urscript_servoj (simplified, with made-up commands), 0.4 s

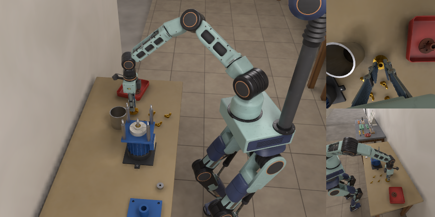R joints 65 60 40 86 -46 52 11, 467 -357 49, -1 0 -100, -34 -94 1, 21. Torso joints 357. Base. Camera 649 969 1212, -19 -72 -66, -97 25 0
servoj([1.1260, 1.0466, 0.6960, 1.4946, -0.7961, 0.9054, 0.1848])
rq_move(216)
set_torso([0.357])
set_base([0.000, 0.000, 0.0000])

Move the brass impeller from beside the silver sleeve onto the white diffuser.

servoj([1.1704, 0.9030, 0.7958, 1.5258, -0.7215, 1.0333, 0.1708])
rq_move(239)
set_torso([0.358])
